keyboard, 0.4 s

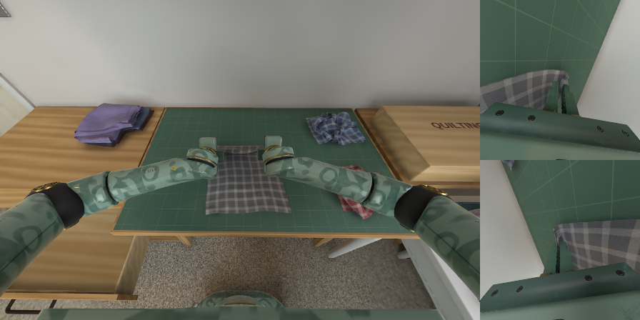R 100 485 435, 0 63 78, 0 78 -63, 3. L -95 486 431, 1 62 78, 0 -78 62, 8. Base. Head 0 52. Camera 1323, 0 78 62, 100 0 0

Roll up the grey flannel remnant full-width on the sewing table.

R> f11 s9 i2 z2 L> f11 s10 i2 x3
